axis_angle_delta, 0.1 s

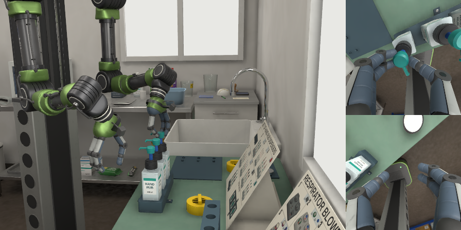R 448 -271 223, 0 0 -100, -22 -98 0, 56, tips 0 -37 145, 12 36 146, -12 36 147. L 389 109 219, 3 10 -99, -12 -99 -10, 18, tips 0 15 141, 12 -21 145, -12 -20 146. Base. Camera 1155 -1097 592, -49 85 -20, 87 50 -2

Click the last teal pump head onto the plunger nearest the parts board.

right position: 0.1 0.1 0.0; rotation: -0.09 1.00 0.02 0.1; gripper: 5.6; thumb: 0.0 0.0 -0.1; index: 0.0 0.0 0.0; middle: 0.0 0.0 0.0
left position: -0.2 0.2 -1.0; rotation: -0.28 0.96 -0.02 1.1; gripper: 0.4; thumb: 0.0 -2.9 -1.6; index: 0.0 2.9 -1.2; middle: 0.0 2.9 -1.2
base: 0.0 0.0 0.0
